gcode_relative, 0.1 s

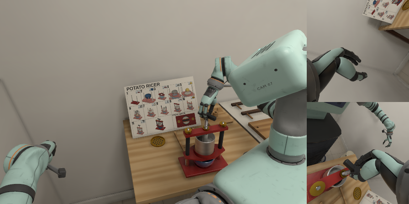R 374 -137 284, 5 -2 -100, -12 99 -3, 14, tips 13 22 104, 18 50 105, 4 49 106. L 521 443 271, 40 17 -90, -84 47 -28, 34, tips 12 -16 104, 18 -63 105, 4 -63 105. Base. Camera -83 376 745, 75 -44 -50, -54 -84 -7

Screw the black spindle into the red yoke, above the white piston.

T1 G91 G1 X1.2 Y0.6 Z-1.2 A-0.1 B0.0 C-9.5 S0.0
